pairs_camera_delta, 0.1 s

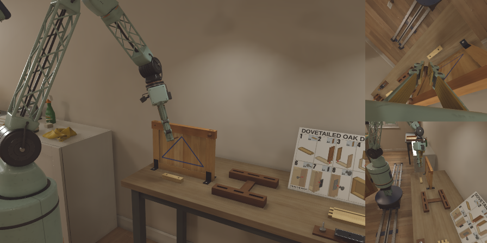R -64 71 1469, 26 96 3, -11 0 99, 14. Base. Camera 673, 0 -97 -26

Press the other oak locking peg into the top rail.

position x=-44 y=-20 z=+33 rotation rx=-6.2 ry=-17.5 rz=-0.3 grip=-14 | base forward=+0 left=+0 turn_left=+0.0
